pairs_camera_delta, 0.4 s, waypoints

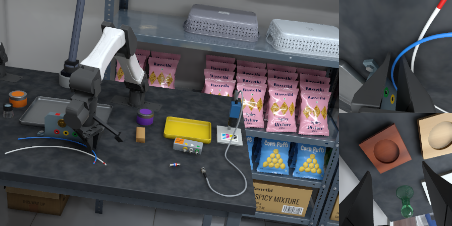R -769 -118 1503, -9 89 46, 97 19 -18, 75. L -243 109 1415, -20 69 69, -64 44 -63, 16. Camera 774, 11 -89 -45

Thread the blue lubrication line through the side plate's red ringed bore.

L: position x=-3 y=+3 z=-3 rotation rx=-1.1 ry=+0.0 rz=+0.5 grip=-16
